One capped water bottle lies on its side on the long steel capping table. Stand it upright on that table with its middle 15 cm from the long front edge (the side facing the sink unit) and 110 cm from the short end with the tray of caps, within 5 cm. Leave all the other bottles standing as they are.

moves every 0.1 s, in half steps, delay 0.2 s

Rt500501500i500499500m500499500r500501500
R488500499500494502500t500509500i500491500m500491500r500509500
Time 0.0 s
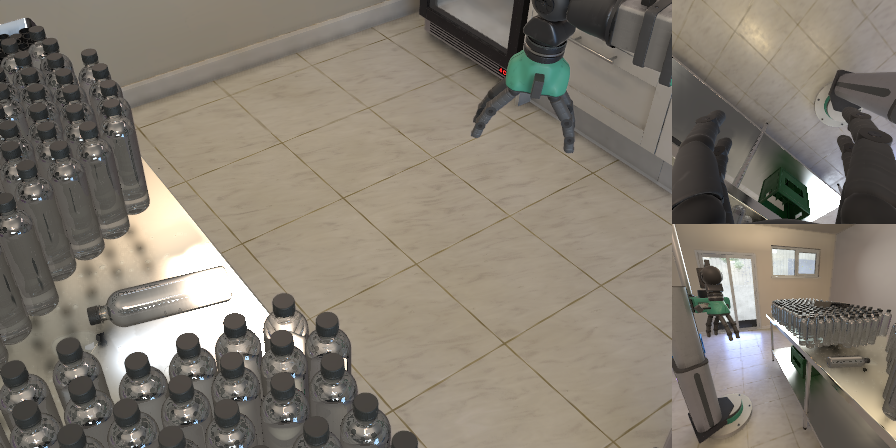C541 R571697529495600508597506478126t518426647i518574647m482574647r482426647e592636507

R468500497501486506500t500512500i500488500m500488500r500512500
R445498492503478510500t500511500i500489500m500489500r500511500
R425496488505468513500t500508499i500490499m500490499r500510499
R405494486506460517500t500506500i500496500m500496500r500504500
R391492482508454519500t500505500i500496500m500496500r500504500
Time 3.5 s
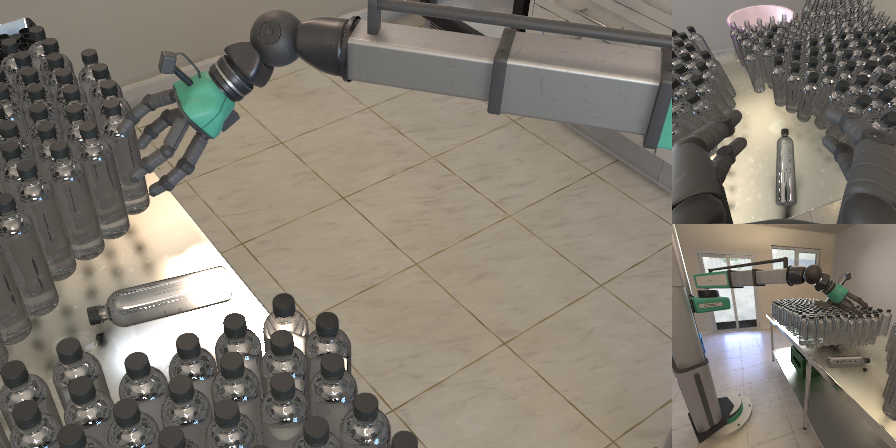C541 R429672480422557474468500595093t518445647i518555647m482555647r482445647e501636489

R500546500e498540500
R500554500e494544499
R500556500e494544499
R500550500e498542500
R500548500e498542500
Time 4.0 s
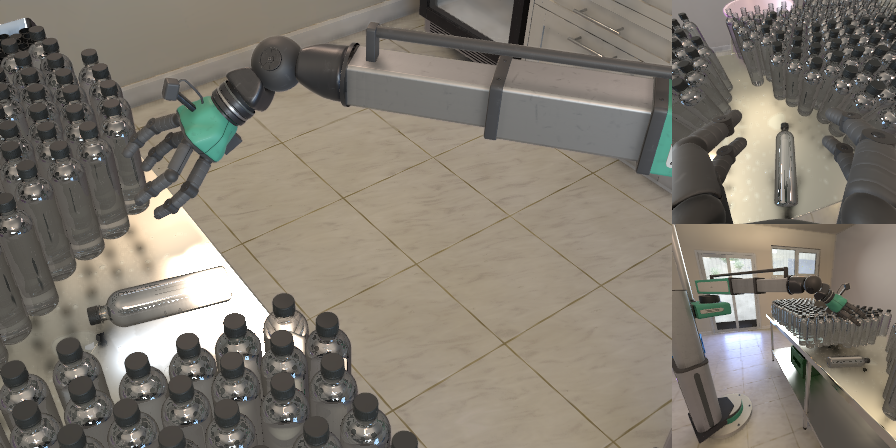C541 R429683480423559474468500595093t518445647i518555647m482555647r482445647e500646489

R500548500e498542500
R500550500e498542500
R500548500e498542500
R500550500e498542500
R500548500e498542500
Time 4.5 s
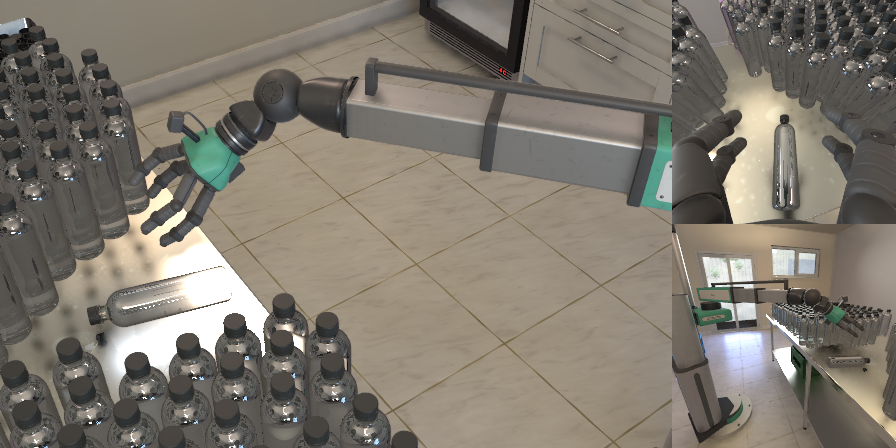C541 R429696480423559474468500595093t518445647i518555647m482555647r482445647e500658489

R500548500e500542500
R500548500e498542500
R500548500e498542500
R500548500e498542500
R500544500e500542500
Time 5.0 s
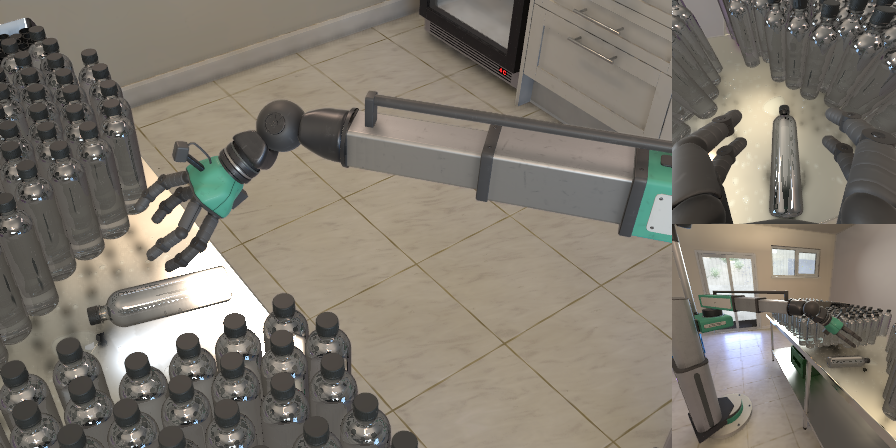C541 R429708480423559474468500595093t518445647i518555647m482555647r482445647e500671489

R500534500e504542502
R500522500e502526502
Re500510500
hold
hold
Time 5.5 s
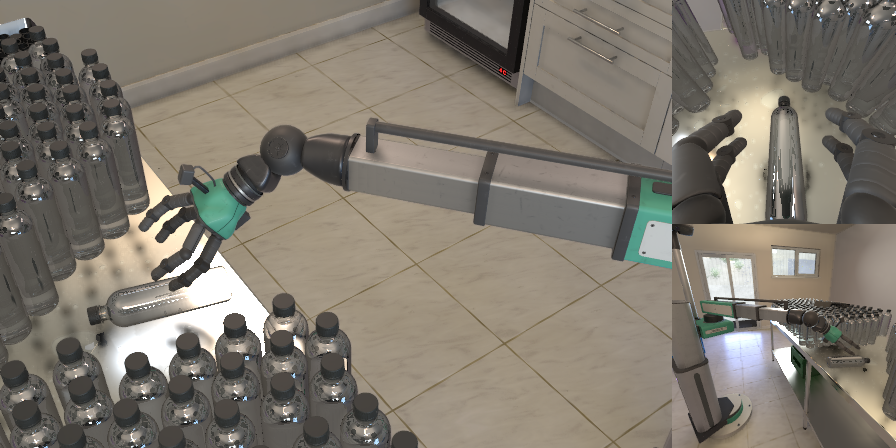C541 R429717480422557474468500595093t518445647i518555647m482555647r482445647e501682489

hold
R496514500503500492500t500508500i500496500m500496500r500504500
R490528497506500485500i500495500m500495500r500505500
R485540494507498477500i500495500m500495500r500505500
R485548494509498471500t500501500i500495500m500495500r500505500
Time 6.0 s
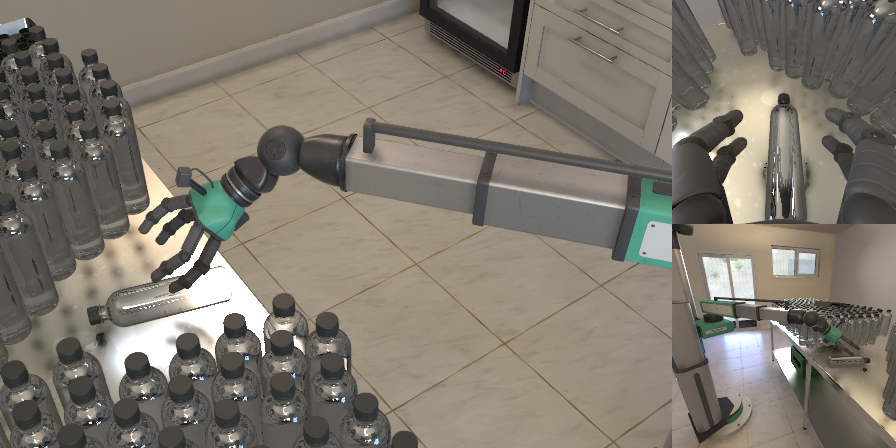C541 R428719480425561475468500595088t518449647i518553647m482553647r482447647e499681488

R483550494510500467500i500495500m500495500r500505500
R483548494510500467500i500495500m500495500r500505500
R483544494512500467500t500501500i500495500m500495500r500505500
R483538494512500467500t500503500i500495500m500495500r500505500
R483532494512500467500t500504500i500495500m500495500r500505500
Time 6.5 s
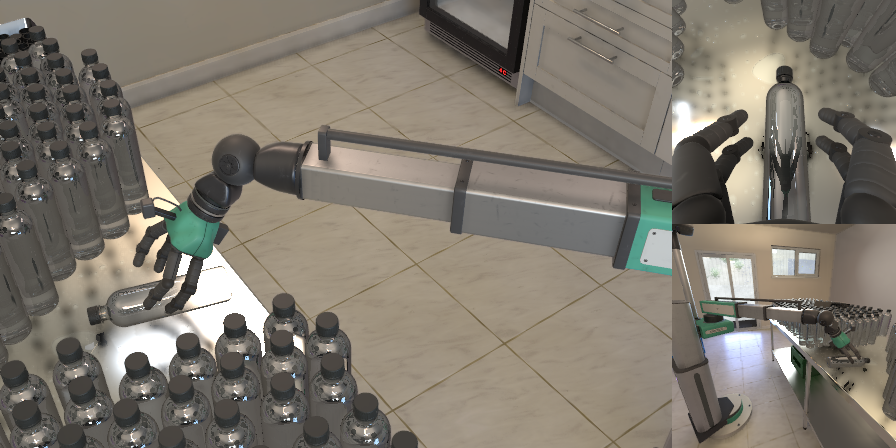C541 R424732478445581480467500594078t518452647i518546646m482546646r482454646e484682485

R483528494511500469500i500495500m500495500r500505500
R486522497509500475500t500504500i500495500m500495500r500505500
R490514497506500481500t500505500i500495500m500495500r500505500
R494508497i500495500m500495500r500505500
Rt500505500i500495500m500495500r500505500
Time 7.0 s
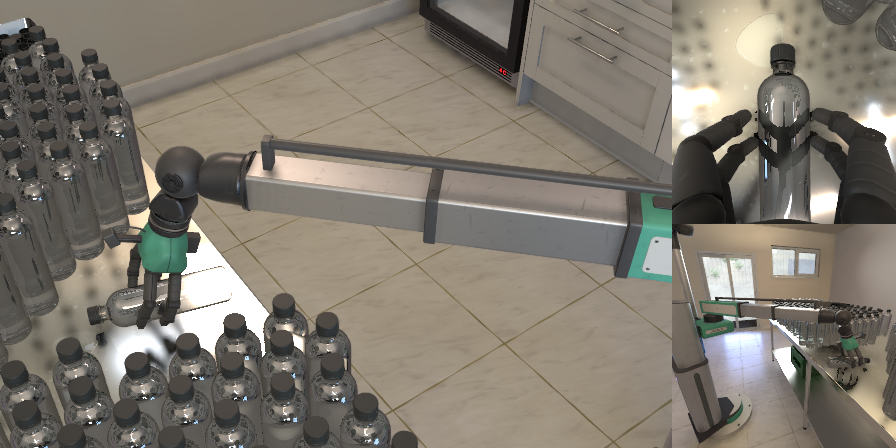C541 R421740477470595489467500594066t518457647i518539646m482539646r482461646e465682479

Rt500505500i500499500m500495500r500505500
Rt500505500i500501500m500495500r500505500
Rt500505500i500501500m500499500r500499500
Rt500503499i500494499m500495499r500504499
Rt500511498i500482497m500483496r500517496
